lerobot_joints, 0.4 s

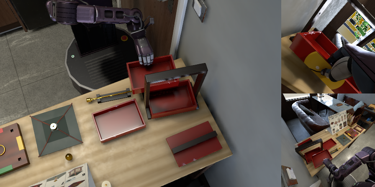R joints 137 -1 -112 105 77 -71 109, 475 122 104, 30 1 -95, 95 0 30, 1, tips 14 33 104, 18 47 106, 3 45 105, -10 44 101, -23 46 91. Torso joints 411. Base. Camera 1064 -157 1301, -36 14 -92, 38 92 0
{"j1.pos": 137.5, "j2.pos": -0.7, "j3.pos": -112.2, "j4.pos": 104.9, "j5.pos": 76.9, "j6.pos": -70.6, "j7.pos": 109.4, "grip.pos": 1, "thumb_x.pos": 14.0, "thumb_y.pos": 32.7, "thumb_z.pos": 103.8, "index_x.pos": 17.9, "index_y.pos": 46.8, "index_z.pos": 106.1, "middle_x.pos": 2.9, "middle_y.pos": 45.1, "middle_z.pos": 104.8, "ring_x.pos": -9.9, "ring_y.pos": 44.0, "ring_z.pos": 101.4, "little_x.pos": -22.7, "little_y.pos": 45.8, "little_z.pos": 91.4, "t1.pos": 411.3, "forward.pos": 0.0, "left.pos": 0.0, "turn_left.pos": 0.0}

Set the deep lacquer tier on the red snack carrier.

{"j1.pos": 128.3, "j2.pos": -8.7, "j3.pos": -104.3, "j4.pos": 91.0, "j5.pos": 73.0, "j6.pos": -78.6, "j7.pos": 103.7, "grip.pos": 0, "thumb_x.pos": 16.4, "thumb_y.pos": 67.6, "thumb_z.pos": 82.9, "index_x.pos": 15.6, "index_y.pos": 22.8, "index_z.pos": 93.9, "middle_x.pos": 4.2, "middle_y.pos": 36.4, "middle_z.pos": 99.9, "ring_x.pos": -9.8, "ring_y.pos": 39.7, "ring_z.pos": 99.8, "little_x.pos": -22.7, "little_y.pos": 45.6, "little_z.pos": 91.4, "t1.pos": 411.1, "forward.pos": 0.0, "left.pos": 0.0, "turn_left.pos": 0.0}
